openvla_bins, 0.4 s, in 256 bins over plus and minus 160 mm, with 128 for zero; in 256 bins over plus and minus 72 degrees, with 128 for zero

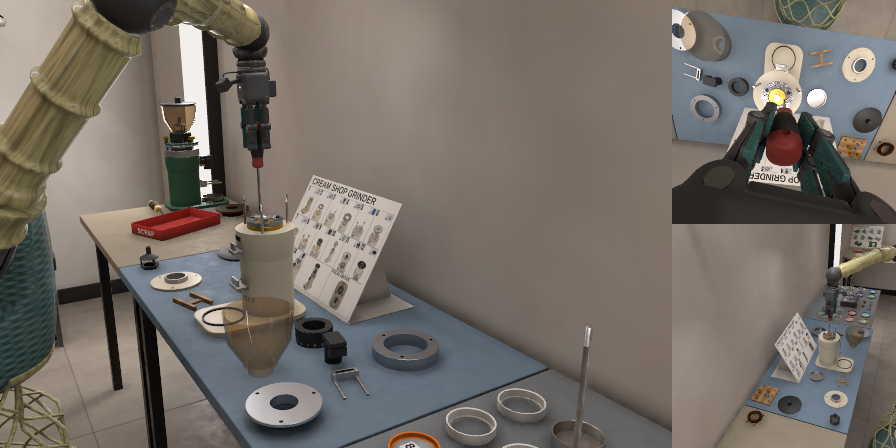R -178 -188 1360, 3 96 27, -36 -24 90, 30. Base. Camera 594, -1 -96 -27

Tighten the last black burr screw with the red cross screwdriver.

137 126 127 127 47 105 0 128 128 128
